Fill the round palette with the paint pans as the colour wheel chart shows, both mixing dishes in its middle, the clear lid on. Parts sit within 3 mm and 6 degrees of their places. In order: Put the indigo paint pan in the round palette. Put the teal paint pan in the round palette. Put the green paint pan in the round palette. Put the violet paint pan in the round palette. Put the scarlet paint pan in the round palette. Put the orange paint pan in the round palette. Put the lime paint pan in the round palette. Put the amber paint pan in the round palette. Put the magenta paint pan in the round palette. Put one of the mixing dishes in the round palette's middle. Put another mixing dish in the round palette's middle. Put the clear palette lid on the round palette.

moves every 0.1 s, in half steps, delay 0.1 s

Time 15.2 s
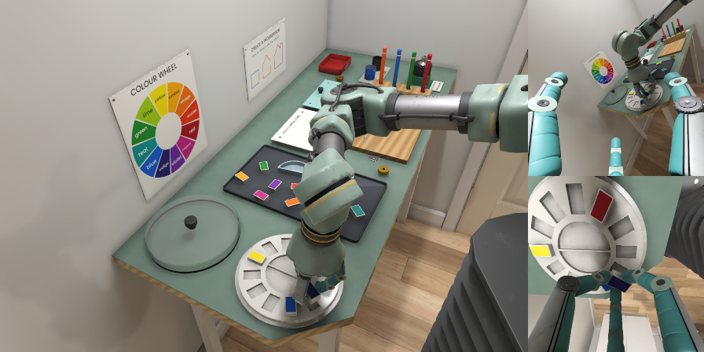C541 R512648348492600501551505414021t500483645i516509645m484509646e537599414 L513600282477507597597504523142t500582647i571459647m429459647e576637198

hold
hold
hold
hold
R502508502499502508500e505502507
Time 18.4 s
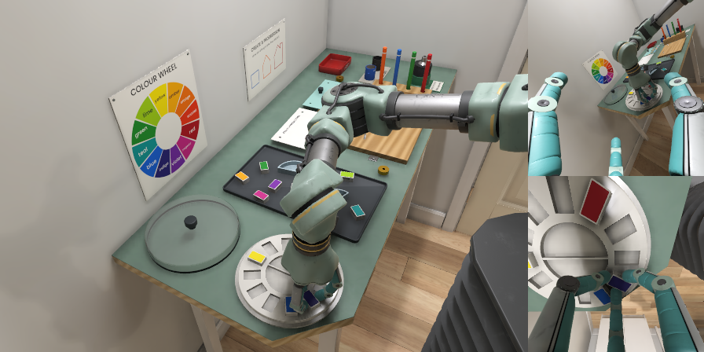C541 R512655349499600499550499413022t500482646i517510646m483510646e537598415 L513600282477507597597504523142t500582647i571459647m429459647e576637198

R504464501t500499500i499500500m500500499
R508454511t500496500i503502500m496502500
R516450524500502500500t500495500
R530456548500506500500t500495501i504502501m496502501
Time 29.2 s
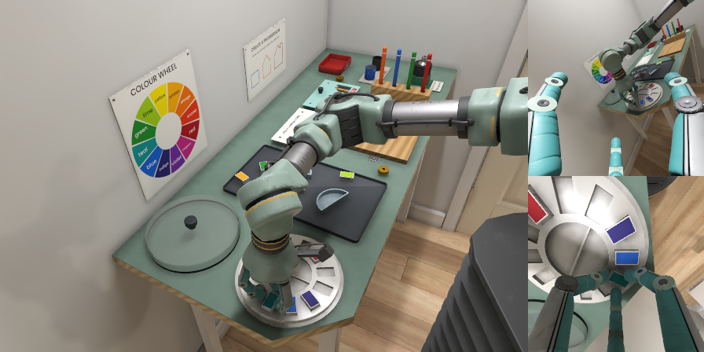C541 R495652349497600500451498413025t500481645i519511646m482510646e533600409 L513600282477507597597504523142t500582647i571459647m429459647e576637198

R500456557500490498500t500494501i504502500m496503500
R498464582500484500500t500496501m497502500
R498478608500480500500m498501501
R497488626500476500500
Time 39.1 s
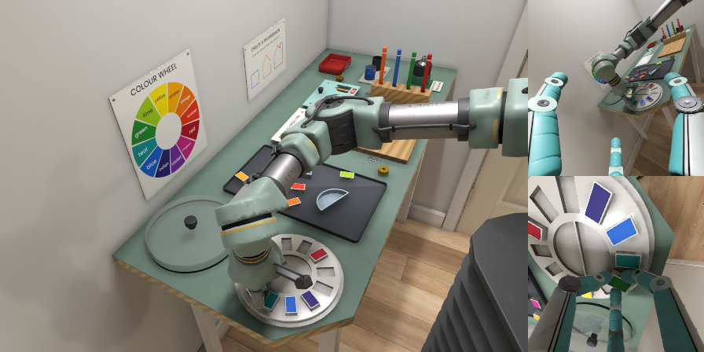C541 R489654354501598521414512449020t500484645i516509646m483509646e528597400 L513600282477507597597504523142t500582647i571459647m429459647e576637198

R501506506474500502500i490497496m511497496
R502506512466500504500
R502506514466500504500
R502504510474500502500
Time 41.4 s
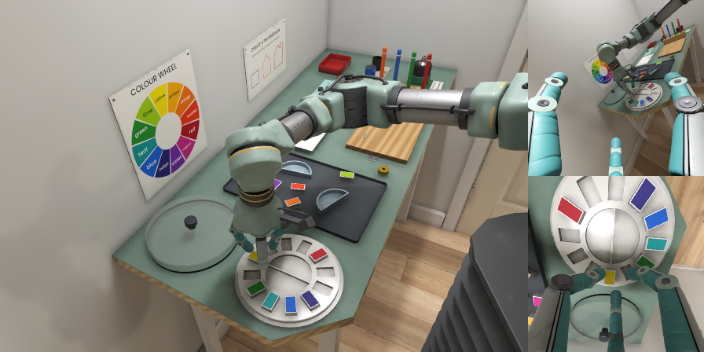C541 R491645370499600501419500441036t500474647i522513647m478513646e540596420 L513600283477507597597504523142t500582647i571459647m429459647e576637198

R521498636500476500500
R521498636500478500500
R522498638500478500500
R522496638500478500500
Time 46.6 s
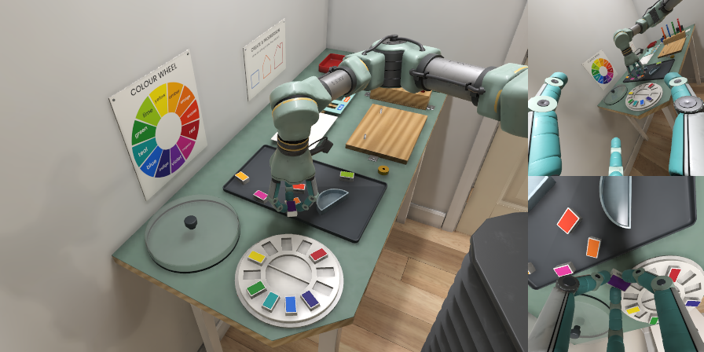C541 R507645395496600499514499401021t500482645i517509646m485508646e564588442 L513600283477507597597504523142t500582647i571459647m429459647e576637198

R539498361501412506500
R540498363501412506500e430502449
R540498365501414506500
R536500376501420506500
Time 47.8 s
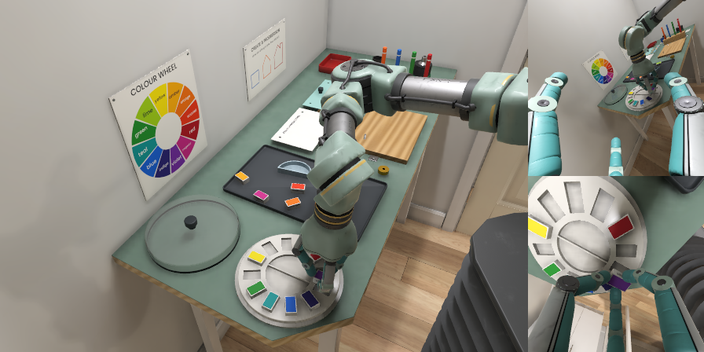C541 R518648354493600496587504450021t500482645i517510646m485508646e542591424 L513600283477507597597504523142t500582647i571459647m429459647e576637198

hold
Rt500504499i488498496m513496494
hold
hold
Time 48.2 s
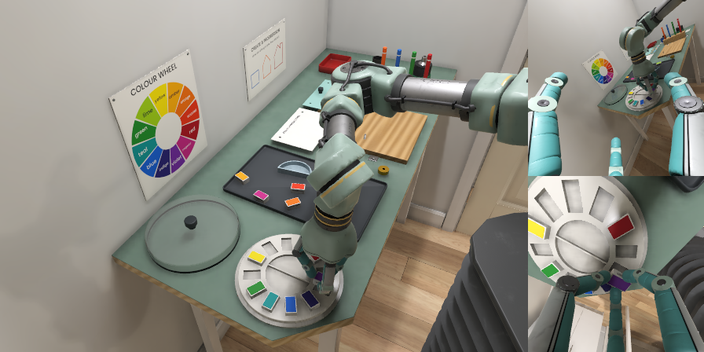C541 R518649354493600496587504450021t500482645i517510646m485508646e542592424 L513600283477507597597504523142t500582647i571459647m429459647e576637198

Rm512496494
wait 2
R502498502m513496494
R501498504
hold
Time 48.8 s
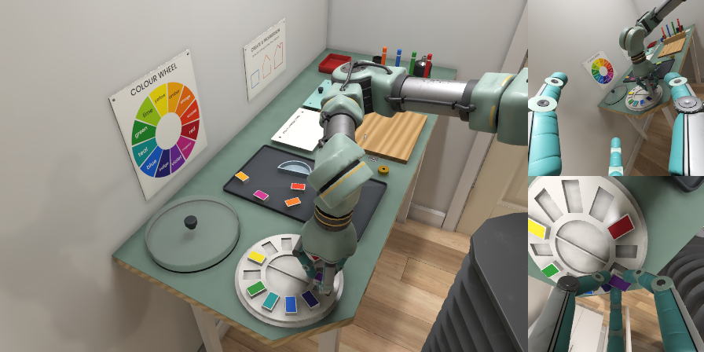C541 R518649354493600496587504450021t500483646i517510646m485509646e542592424 L513600283477507597597504523142t500582647i571459647m429459647e576637198

Rt500503498
hold
R502498500i488497495
Rt500503499
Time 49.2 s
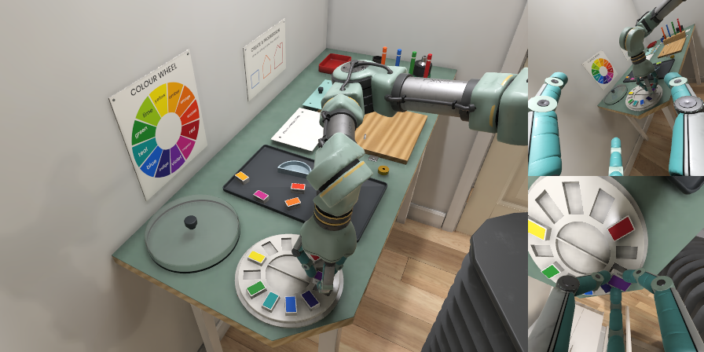C541 R518649355493600496587504450021t500482645i517510646m485509646e542592425 L513600283477507597597504523142t500582647i571459647m429459647e576637198

hold
R502504500499498504500
R502514500498496511500
R504520501494494515500
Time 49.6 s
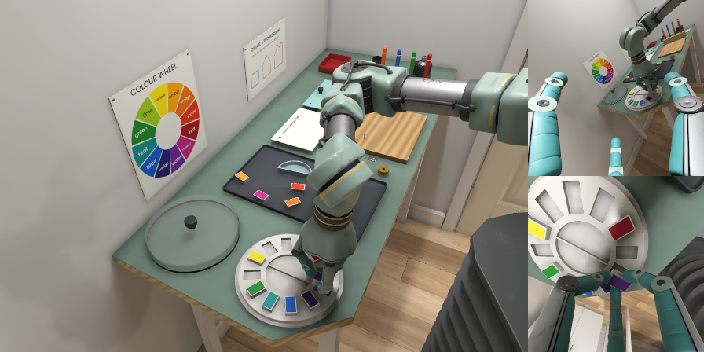C541 R518650355492600496587505451021t500482645i517510646m485509646e543592425 L513600283477507597597504523142t500582647i571459647m429459647e576637198

R507520503491496518500
R507516503491498516500
R506510501
R506506501497500507500
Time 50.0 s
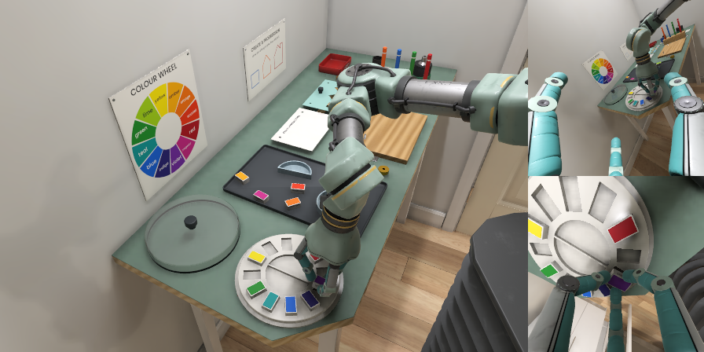C541 R518653355484598491587510452021t500482645i517510646m485509646e546595427 L513600283477507597597504523142t500582647i571459647m429459647e576637198

R508502501
R508502501503500495500
R502504500509500482500t500502499
R495506497513500471500
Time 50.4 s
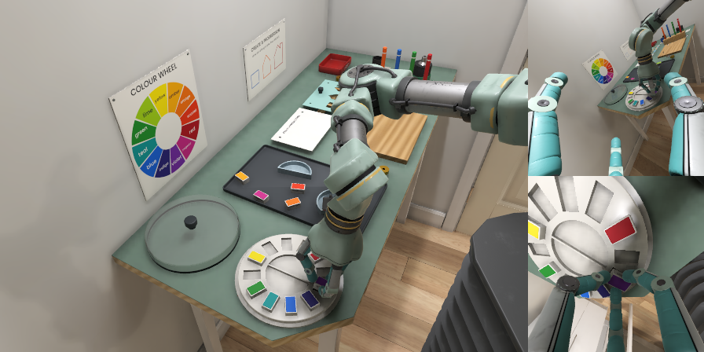C541 R519654355484598492587510452021t500482645i516510646m485508646e546596427 L513600283477507597597504523142t500582647i571459647m429459647e576637198

R493506495515500467500m513497494
R493504495512500474500i488498495
R497502496507500483500
hold
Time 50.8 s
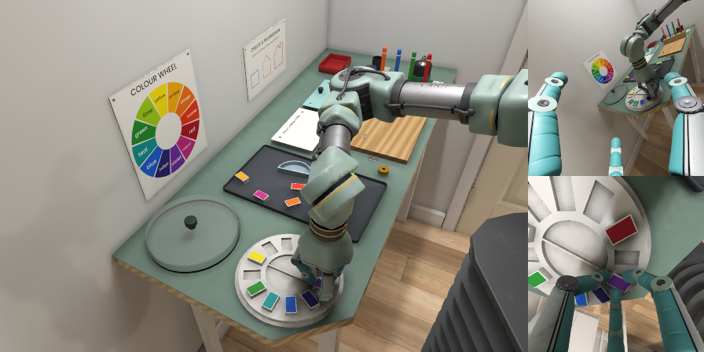C541 R518655355498600498588501452021t500482645i516510646m484508646e542594423 L513600282477507597597504523142t500582647i571459647m429459647e576637198

hold
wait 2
R502496500i491498496m510498496
Rt500501500i497499499m504499499
R502494500t500499500i501500500m499500500
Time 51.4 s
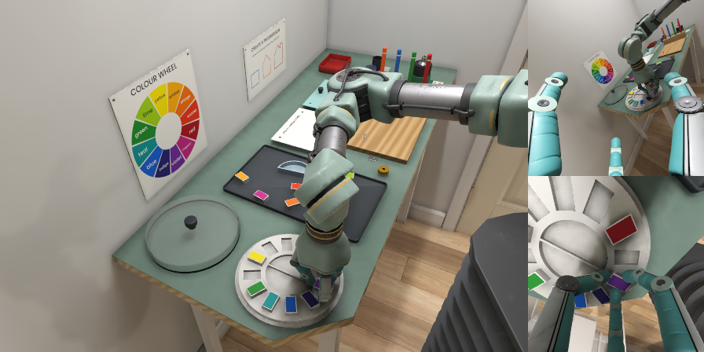C541 R518655354501600499588499453021t500482645i516510646m484508646e540594421 L513600283477507597597504523142t500582647i571459647m429459647e576637198

R502490502t500498500i502501500m498501500
R502478502t500497500i502502500m498502500
R501464504t500500499i499500500m501500500
R500454514500498500500t500496500i503502500m496503500
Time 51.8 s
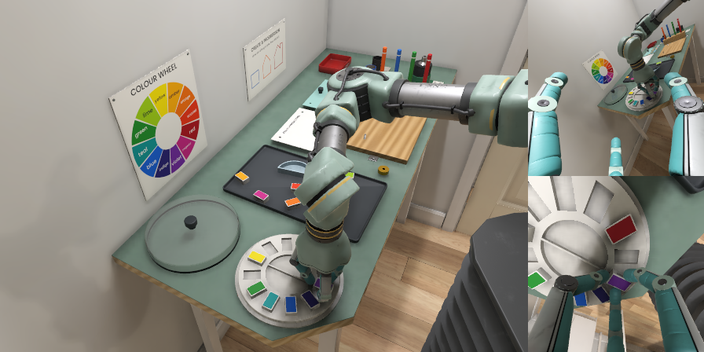C541 R518654354501600499588499453026t500480646i519511646m482509646e540593422 L513600283477507597597504523142t500582647i571459647m429459647e576637198

R497450533500496500500t500496501
R496456560500492500500t500495501i504502500m495503500
R492464587500490500500t500497501
R491476615500486500500
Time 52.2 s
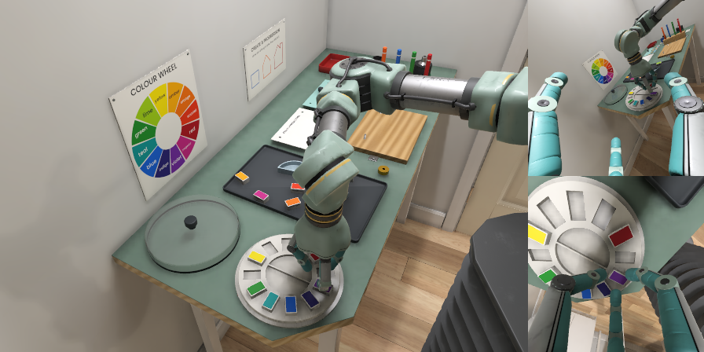C541 R518648358501600499589499454033t500476646i521512646m479512646e542589425 L513600282477507597597504523142t500582647i571459647m429459647e576637198

R488486634502484502500m499501500
R488494646502482502500t500499500
R487496652502482502500
R487498652500482500500
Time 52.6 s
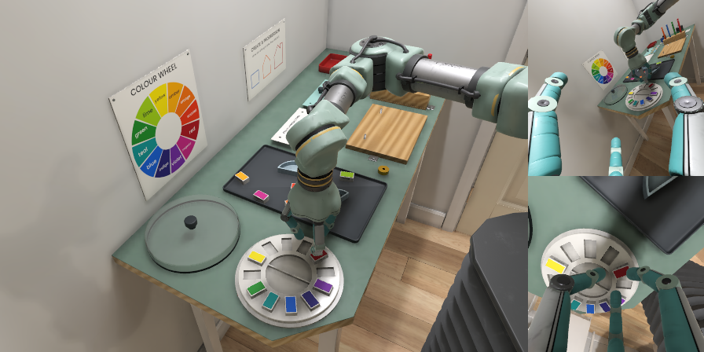C541 R516645377500600500592500461037t500474647i523513646m477513646e553584436 L513600283477507597597504523142t500582647i571459647m429459647e576637198

R487496652500482500500
R487498652500482500500
R487498650502482502500
R489498640502482502500
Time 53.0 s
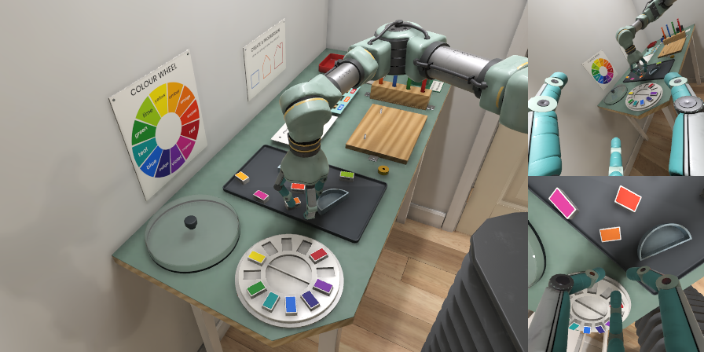C541 R513645400501600499595499470037t500473646i523513646m477513646e567581445 L513600283477507597597504523142t500582647i571459647m429459647e576637198

R493498623502484502500
R494498596502488502500
R496500570500492500500
R499502541
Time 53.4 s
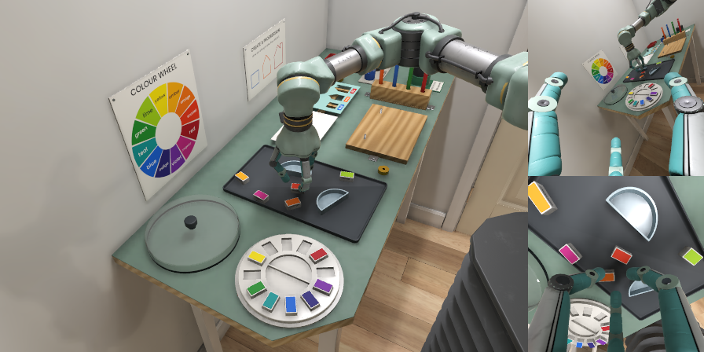C541 R512645420500600500598500478037t500473646i523513646m477513646e576579449 L513600283477507597597504523142t500582647i571459647m429459647e576637198

R499504518
R501504506
hold
hold
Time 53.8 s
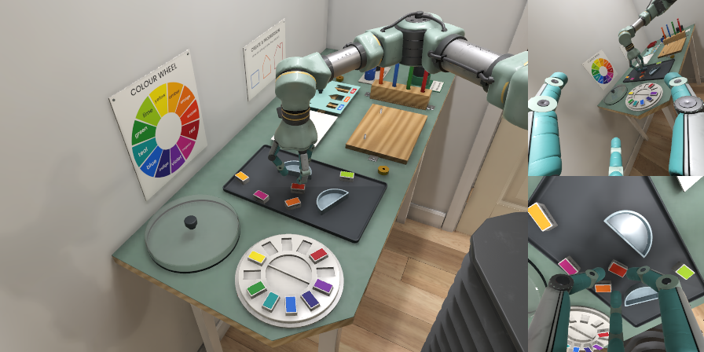C541 R511646425500600500598500480037t500473646i523513646m477513646e577579450 L513600283477507597597504523142t500582647i571459647m429459647e576637198

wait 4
R501496496
hold
hold
hold
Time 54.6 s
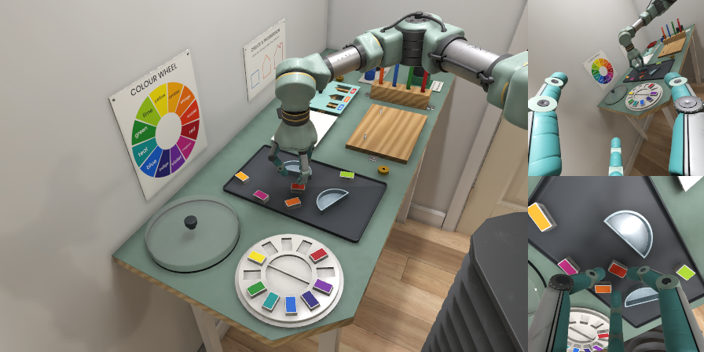C541 R511646425500600500598500480037t500473646i523513646m477513646e577579450 L513600283477507597597504523142t500582647i571459647m429459647e576637198

hold
R504514497502498502500
R504532497
R504548497
R504552497t500504500i497498500m503498500
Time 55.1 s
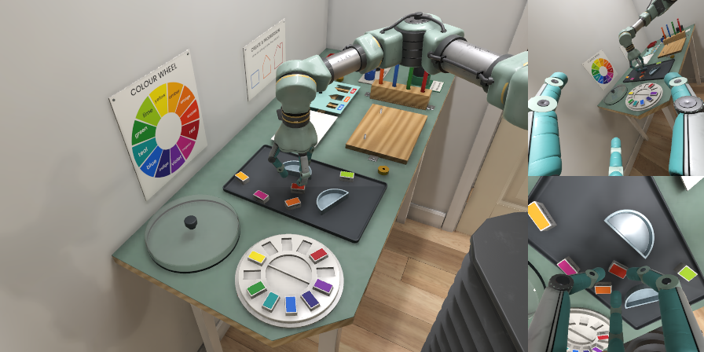C541 R511648425500600500598500481037t500473646i523513646m477513646e577580449 L513600283477507597597504523142t500582647i571459647m429459647e576637198

R504542497t500508500i494497500m507496500
R502528500t500503499i496498499m505498499
Rt500502500i498499500m502499500
R502504500t500504500i496498500m504498500
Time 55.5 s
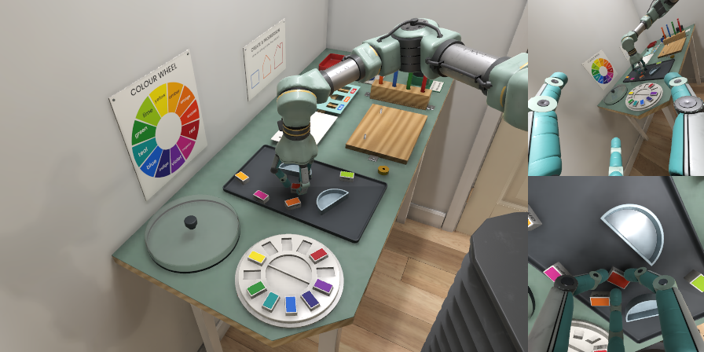C541 R511655425500600501598500481027t500479646i519511646m482511646e576582449 L513600283477507597597504523142t500582647i571459647m429459647e576637198

Rt500503501i497498501
Rt500504500i496498500
Rt500502499i497498498m503498498
Rt500505497i492496496m507496496
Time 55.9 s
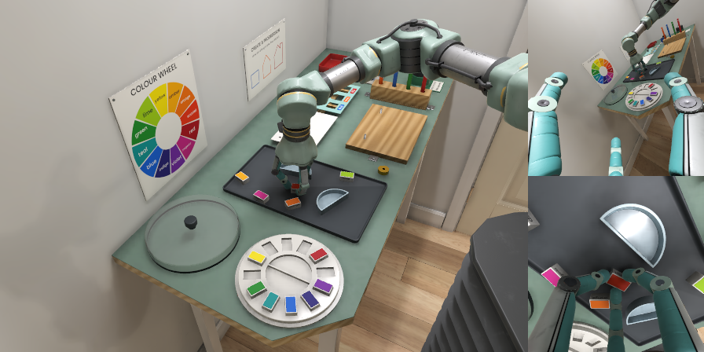C541 R511656425500600501598500481023t500481647i517510647m483510647e576582449 L513600283477507597597504523142t500582647i571459647m429459647e576637198

Rt500507496i489494494m511494494
Rm510495495
R502494498i490495495
R502478498
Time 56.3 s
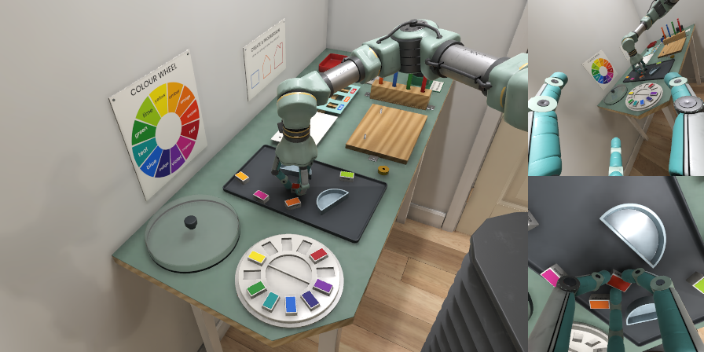C541 R511656425500600501598500481021t500482646i516509646m484509646e576582449 L513600283477507597597504523142t500582647i571459647m429459647e576637198

R502460498
R502446487500492500500
R502442473498482498500
R502448451498464498500
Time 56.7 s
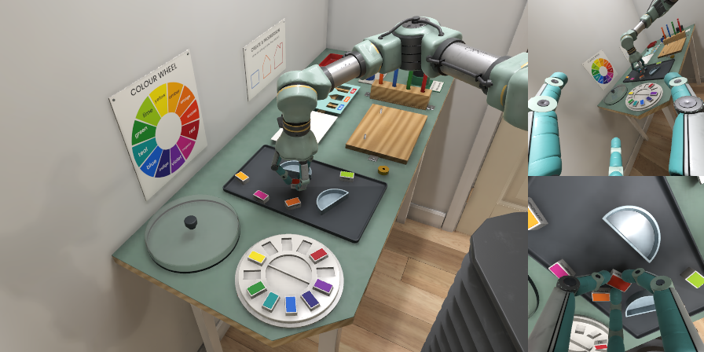C541 R511651424500600501598500482021t500482646i516509646m484509646e576581449 L513600283477507597597504523142t500582647i571459647m429459647e576637198

R502456429496448499500e470482489
R503472408496430499500
R504482392494418499500
R504492382494412499500
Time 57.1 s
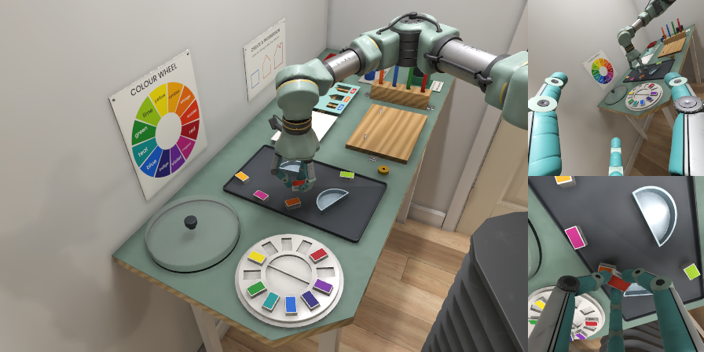C541 R511645414501600499600500510021t500482646i516509646m484509646e573579448 L513600283477507597597504523142t500582647i571459647m429459647e576637198

R505496377492408499500
R504496378492408499500
R504496380490408502500
R503500388490416502500
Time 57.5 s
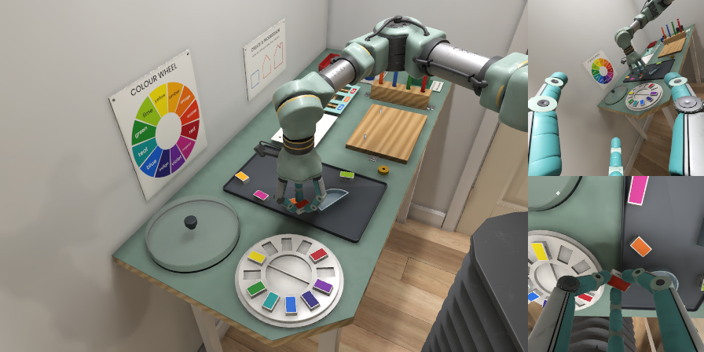C541 R512645395502600496584500555021t500482646i516509646m484509646e565579444 L513600283477507597597504523142t500582647i571459647m429459647e576637198

R505504400492426501500
R505506422494442501500
R504510442494458503500
R503514467496474503500
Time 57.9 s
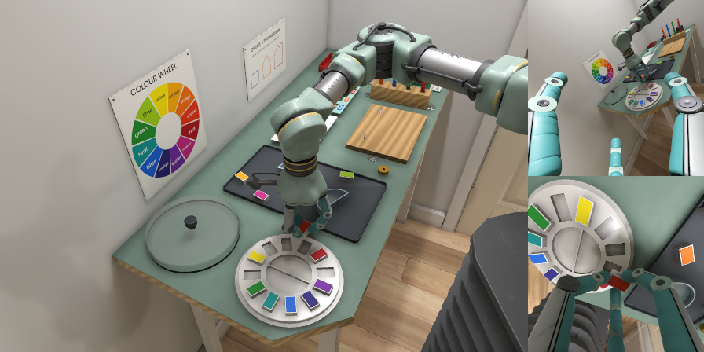C541 R512646380504600493557503582021t500482646i516509646m484509646e556579438 L513600283477507597597504523142t500582647i571459647m429459647e576637198

R503518483
R503516493
R502512498
Ri489496495m510496496
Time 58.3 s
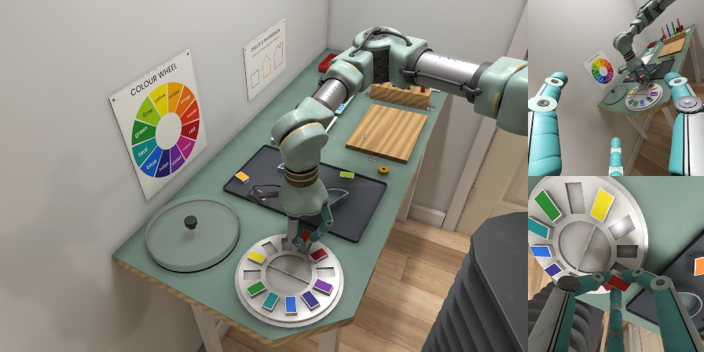C541 R512649377504600492550505587021t500482646i516509646m484509646e554581437 L513600283477507597597504523142t500582647i571459647m429459647e576637198

hold
hold
hold
hold
hold
